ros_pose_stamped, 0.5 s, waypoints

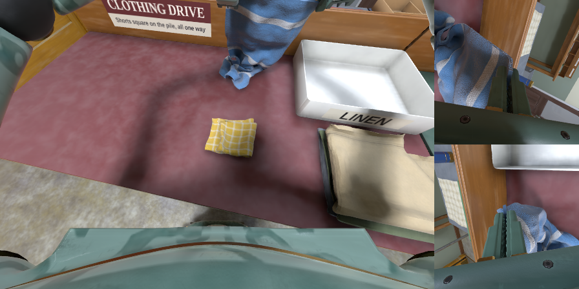R 685 -265 249, 62 -18 -76, -78 -3 -63, 3. L 723 -43 262, 82 -16 -56, 54 -12 83, 3. Base. Head 0 62. Camera 198 0 405, 47 0 -88, 0 -100 0
right_pose: {position: {x: 0.6853, y: -0.2651, z: 0.2494}, orientation: {x: -0.651, y: 0.677, z: -0.298, w: 0.172}}
right_gripper: {position: 0.0031}
left_pose: {position: {x: 0.7234, y: -0.0431, z: 0.2619}, orientation: {x: 0.684, y: 0.557, z: 0.303, w: 0.361}}
left_gripper: {position: 0.0030}
base: {forward: 0.0000, left: 0.0000, turn_left: 0.000}
head: {pan: 0.001, tilt: 1.083}

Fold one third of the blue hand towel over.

right_pose: {position: {x: 0.6810, y: -0.2646, z: 0.3015}, orientation: {x: -0.590, y: 0.696, z: -0.321, w: 0.252}}
left_pose: {position: {x: 0.7222, y: -0.0394, z: 0.3021}, orientation: {x: 0.699, y: 0.570, z: 0.278, w: 0.329}}
left_gripper: {position: 0.0000}
base: {forward: 0.0000, left: -0.0001, turn_left: 0.000}
